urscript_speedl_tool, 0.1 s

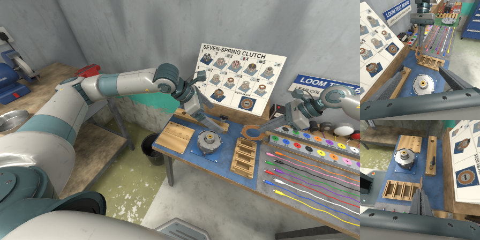R 370 497 401, -47 86 20, 44 4 90, 2. L 141 412 395, 70 71 6, 9 0 -100, 126. Base. Camera 632, 0 74 68, 100 0 0

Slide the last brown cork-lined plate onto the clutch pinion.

speedl(in_tool([0.060, -0.001, -0.072, 0.43, 0.20, 0.42]), a=5) # right
rq_move(255) # right
speedl(in_tool([0.003, -0.001, -0.002, 0.00, 0.00, 0.00]), a=5) # left
rq_move(4) # left
set_base([0.000, 0.000, 0.00])
